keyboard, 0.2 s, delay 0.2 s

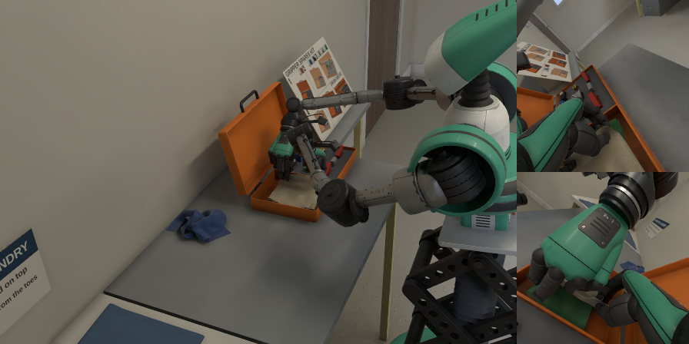R 30 978 1608, -4 100 -8, -42 -9 -91, 1, tips 16 41 123, 23 57 125, 6 57 125, -10 43 56, -22 42 51. L 122 979 1568, -4 100 -8, -44 -9 -90, 1, tips 16 -41 122, 24 -58 125, 7 -57 124, -10 -43 56, -22 -42 51. Base. Camera 1838, -3 51 86, 100 6 0

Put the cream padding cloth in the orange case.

R> f1 l1 z11 thumb -1 -22 5 index 2 14 2 middle 0 14 2 ring 0 -2 4 little -1 0 3 L> r1 l1 z12 thumb -1 21 5 index 1 -14 2 middle 1 -13 3 ring 0 2 7 little -1 1 4
